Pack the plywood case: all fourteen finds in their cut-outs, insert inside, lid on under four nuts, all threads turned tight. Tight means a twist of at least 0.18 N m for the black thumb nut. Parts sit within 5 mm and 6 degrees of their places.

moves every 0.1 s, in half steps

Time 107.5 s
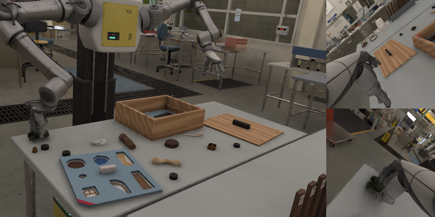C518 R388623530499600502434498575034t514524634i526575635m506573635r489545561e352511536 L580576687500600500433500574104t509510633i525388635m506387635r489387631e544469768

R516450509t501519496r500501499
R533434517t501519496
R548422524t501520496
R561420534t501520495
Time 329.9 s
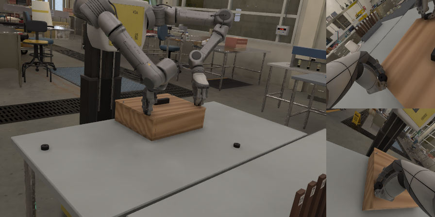C518 R495598562498600502477498597022t515532634i526570635m507571635r489544566e436499546 L555598617501600498478503597022t515470634i525432636m506431635r490456566e587494702

R496498502501612499500 L499498501499612501500
R496498502500612497500 L500498503499612501500
R496498502500614497500 L500498503500612503500
R495498503500614497500 L500498500501612501500t499496499m500501500r500500499
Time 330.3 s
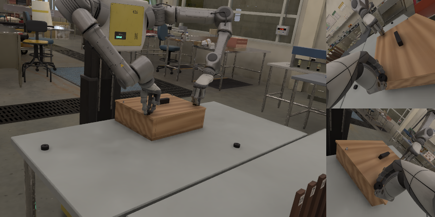C518 R495598562500600502555499583022t515532634i526570635m507571635r489544566e415496541 L555598617499600497556503583022t515470634i525432636m506431635r490456566e587492702

R495498503500614497500 L500498500501612501500t499496499i500503499
R497498503500612497500 L500498500501612501500t499496499
R499498504500612497500 L500498500501612501500t499496500
R500498506500612497500 L499498499503612500500t499496499
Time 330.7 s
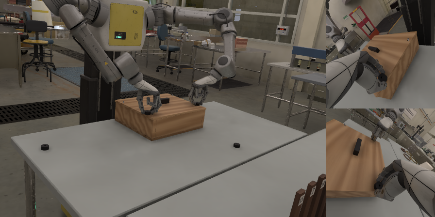C518 R494598562502600502599498516022t515532634i526570635m507571635r489544566e406490541 L555598617497600498599503515022t515470634i526432636m506431635r490456565e583495685

R500498506497612497500e524510500 L499498499503612500500t499496499
R499498504497612500500 L497498500503612500500t499496499
R496498504497612503500t501507499i500499500r500500499 L496498499501612499500t499497499
R499498504496612502500e581540505 L496498499501610499500t499496499
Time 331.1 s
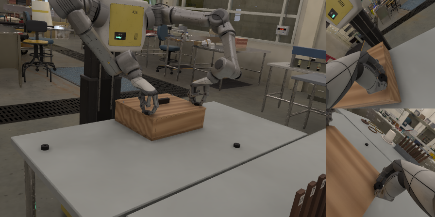C518 R494598563503600501585498448022t515532634i526570635m507570635r489544566e413494541 L555598617497600501585503447022t515470634i526432636m506431635r490456565e574497665

R499498504496614502500e596542513 L497498500501612499500t499496499e450502426
R499500504496612502500e600540520 L496498499503612497500t499496499
R500498506497600503500 L496498499500600497500t499496499
R500498503497582503500 L494498500500584497500t499496499
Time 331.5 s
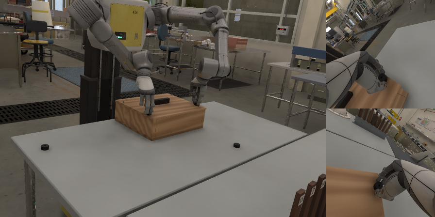C518 R494598563502600499513499401022t515532635i526570635m507570635r489544565e430502544 L555598617499600503513503401022t515470634i526432636m506431635r490456565e565494652

R500498503497552503500 L494498500501552499500t499496499
L496498499501520499500t499496499
L497498500t499496499
Lt499497500
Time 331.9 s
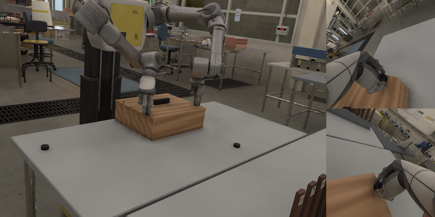C518 R494598563500600498490498401022t515532635i526570635m507570635r489544565e434505545 L555598617500600503489503401022t515470634i526431636m506431635r490456565e563492649

Rt501505499 Lt499498500
Rt500502500i500499500 Lt500499500i500501500m500501500
R499500501t500499500i500501500 Lt500500499i500499500m500499500
Rm500501500 Lt500501500
Rt500499500i500501500m500502500 Lt500501500i500499500m500499500
Rt500498500i500501500 L499498501500498500500t500502500i500499500m500499500
R499500501500496500500t499497500i500503500m500503500e504494501 L499498501500494500500t500503500i500497500m500497500
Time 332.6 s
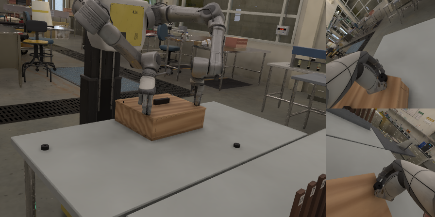C518 R494598563500600498490498400024t515531635i526572636m507572635r489544565e434505545 L555598617500600503490503401025t515471634i526429636m506430635r490456565e563492649

R499500501500470500500t499492499i500505500m500506500r500500502e490488496 L500498503500470500500t499504500i500496500m500496500
R499500501500440500500t499491499i499504500m500505500r500499504 L500498503500442500500t500502500m500496500r500500501
R499500501499414499500m500502501r500499505 L500498503500414500500i500497500m500497500r500501503
R496498502499396499500t499495500e421466481 L499498504499398499500m500498500r500501504
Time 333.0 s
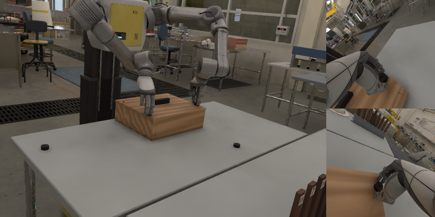C518 R495598563501600498528498404037t514523634i526576636m507577635r490543569e427501543 L555598617499600503528503404033t515474634i526425636m507425635r490456566e567496654

R496498502501390499500t500498500m500499500r500500502 L502498504497390500500t500501500r500501504
R496498502501388499500e411462488 L502498504499388501500r500500503
R496498502501386499500t500503501r500500501 L502500504499388501500
R497498500501386499500e438472498 L502500504499388501500e545506588
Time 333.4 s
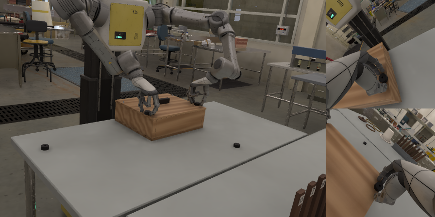C518 R495598563502600499588498453038t514522634i525576636m507576635r490543571e411493541 L555598617498600502588503453034t514475634i526424636m507424635r490457571e577500669

R497498497501388499500t501503500 L500498506499388501500
R497498497501388499500 L499498504497388500500
R497498500503386500500 L499496504497388500500
R497498500503388500500 L499498504497388500500
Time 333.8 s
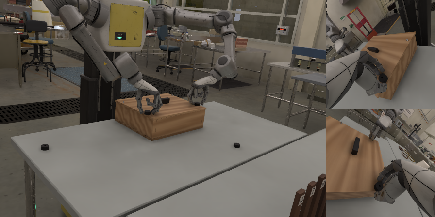C518 R494598563502600500595498532035t514525634i525576636m507576635r490543571e405492541 L555598617498600500595502532034t514475634i526424636m507424635r490457571e585497690

R499498499501388501500 L499498504497388500500
R501498499501388501500 L497498503497388500500
R501498499501388501500 L497496503497388500500
R501498499501388501500 L496496502497390500500
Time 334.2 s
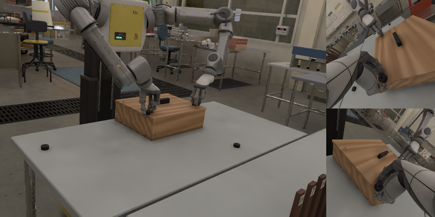C518 R494598563501600502542497591035t514525634i525577636m507576635r490543571e419496541 L555598617499600499542502591034t514475634i526424636m507424635r490457571e587492703

R501498501500388500500 L493496502497390500500e496484480
R501498501499388501500 L495498503499388499500e499516477
R501498501499388501500 L496498504500388497500
R503498503499388501500 L496500507503388497500
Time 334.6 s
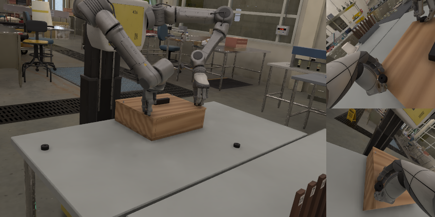C518 R494598562500600503473498596034t514525634i525577636m507576635r490543571e439498547 L555598617499600497473502596034t514475634i526424636m507424635r490457571e586493699

R502498504497388503500 L496500502501390496500e485540414
R500498503497390503500i500498500m500499500 L494500500501392496500i499504500m500501500e476538401
R500498503499400501500t500503501i500495500m500496500 L493498499501402496500t501496501i499507500m500505500
R499498501499416501500i500494500 L492496500503416497500i500507500e475530429
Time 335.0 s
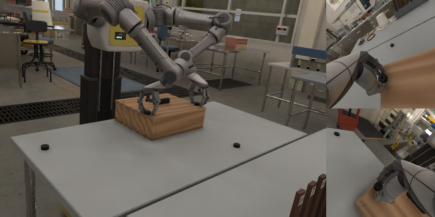C518 R495598563499600501413498549033t515526634i525575636m507575635r490543571e455495555 L555598617501600498413502548033t514475634i526426636m507425635r490457571e583501683

R499498501499446501500t501504500i500494500m500495500 L493496502503448497500i500507499m500505500
Rt501505500i500494500m500495500 Lt501495500i500502499m500505500
R500500503499494501500t501505500i500494500m500495500 L497498500501496499500t501495500m500505500
Rt501504500i500499499m500495500 Lt501495500m501500500
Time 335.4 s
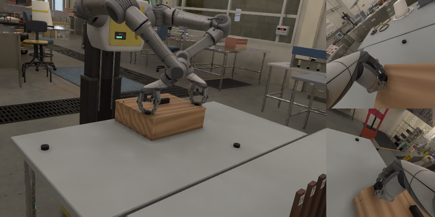C518 R495598563497600500402497518023t515531635i526570636m507569636r490543571e459493558 L555598617502600500402502519022t515469635i526430636m506431636r490457571e581503677

R499500501t500501500i500496499m500499500 Lt500498499i499503499m500502499
R499500501500502500500t500505499i499494499m500498499r500500499 Lt500495498i499505499m500503498r500500498
R499500501500520500500i499494499r500500497 L497498500499520499500r500500497
R499500501500542500500 L497498503499542499500t500496499r500500497
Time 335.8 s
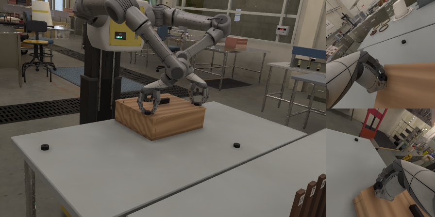C518 R495598563497600500403497523021t515531635i526569636m507569636r490543570e459493557 L555598617503600499403503524021t515468634i526430636m507431635r490457569e581503678

R497500500500556500500r500500497 L497496503500556500500t500496499r500500497e515478537
R497500500500556500500 L497496503500556500500t500496499r500499498
R499500499500538500500r500501498 L496498502500538500500t500496499r500499498
hold
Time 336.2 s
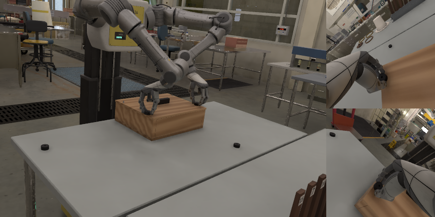C518 R495598563497600501415497553021t515531635i526568636m507569636r490544567e454497554 L555598617503600499416503554021t516468634i526430636m507431635r490456566e584500685

hold
R497500500501532499500e484510491 L497498500499532501500e508484524
R497500500501566499500 L497496500499566501500
R496500502500592500500 L499496501500590500500
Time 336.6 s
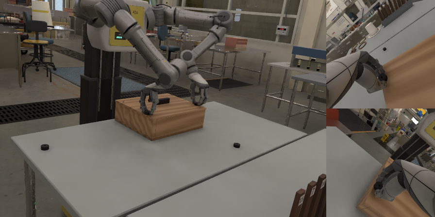C518 R495598563498600501426497567022t515531635i526568636m507570636r490544566e449497551 L555598617502600498427503568021t516468634i526430636m506432635r490456565e585497691

R496500502500606500500 L499496501500604500500e511468566
R497500503501612499500i499498499m499495498r500500499 L497496500499610501500
R499500501503614497500e397502465 L497496500500612503500
R501498501501616499500i499501500 L501498501500612503500t500495499i500501500m501502500
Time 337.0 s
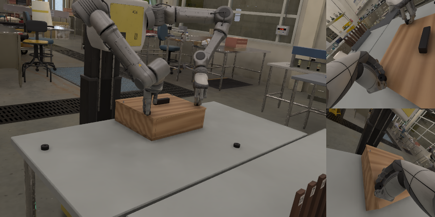C518 R494598562499600502501498600021t515531635i526565635m507571636r490544565e430498544 L554598617501600497503502600021t515469634i525432635m506432635r490456565e587491702

R503498503500614497500 L504498501500612503500t499495499
R507498501500614497500t501504499m500495499 L503498500500614503500t499494499
R506498500500614497500i500505502 L497498500500614503500t499495499i500504499m501499500
R501498499500614497500 L496498499500612503500t499495499m501498500
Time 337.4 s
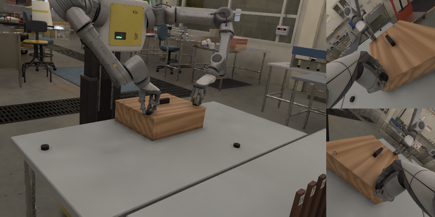C518 R494598563500600502573498568021t515531635i525564635m508571636r490544565e410495541 L556598617499600497574502567020t516468634i526429636m506435634r490456565e587494699

R499498499498616496500 L492498500503614503500t499496499
R498498496497616497500i500502500 L490498502504614501500t498498500m501495502
R498498496499614499500 L493498502503612500500t498498499m501495502
R498500496497614500500i499498499m498493498e527514500 L497498503503612500500t498498500m500501500
